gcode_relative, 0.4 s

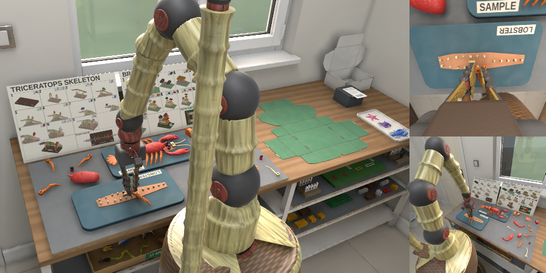R 450 23 77, -1 0 -100, -26 -97 0, 12. Base. Camera -407 604 1000, 56 -61 -56, -69 -72 9

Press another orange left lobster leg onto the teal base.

G91 G1 X-1.7 Y-0.6 Z-6.0 A0.0 B0.0 C0.0 S0.0
